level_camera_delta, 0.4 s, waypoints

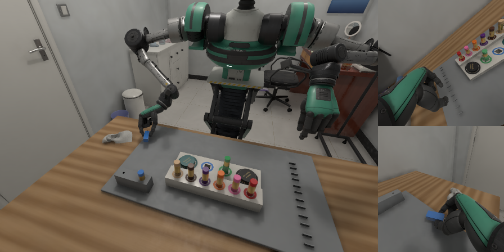R -186 465 588, -4 77 -63, -100 -9 -4, 6, tips 15 32 125, 15 62 126, 6 44 65, -10 41 58, -21 41 52. L 342 321 415, 0 100 1, 31 -1 95, 15, tips 15 -26 125, 16 -68 126, 6 -43 74, -10 -40 66, -21 -39 60. Base. Camera 1292, 0 59 81, 100 0 0

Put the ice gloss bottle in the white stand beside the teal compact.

R511469492504475525494t501514496i502486495m500501498r500501498l500501499 L500500500t500500500i500500500m500500500r500500499l500500500 B500500500
